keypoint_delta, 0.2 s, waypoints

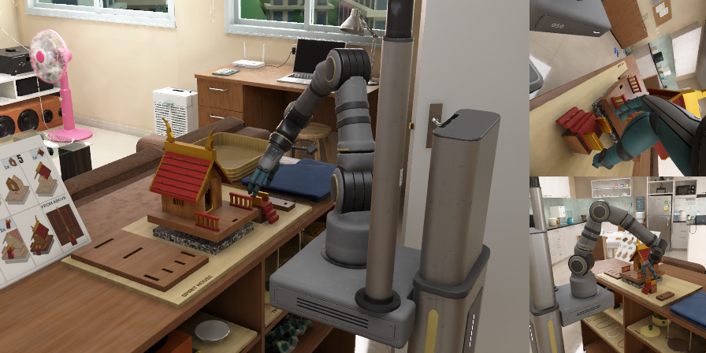R -9 621 1548, -29 94 18, -52 0 -85, 68, tips 13 -1 105, 20 80 106, 6 80 106. Base. Camera 728, 0 36 93, 100 0 0

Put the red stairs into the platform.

R500520500497500495503500505t500503500i500497500m500496500 B501499500
